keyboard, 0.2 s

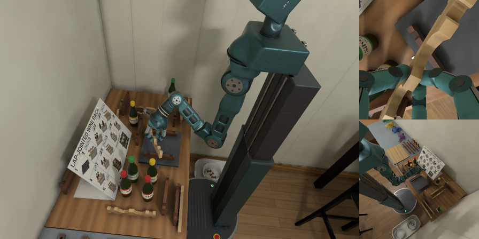R -34 860 708, -7 98 -17, 93 13 35, 5, tips 0 -21 152, 5 3 150, -5 3 150. Base. Camera 1026, 7 71 70, 100 -10 0

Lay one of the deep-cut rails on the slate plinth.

> a11 f29 w35 i3 e12 l2 z31
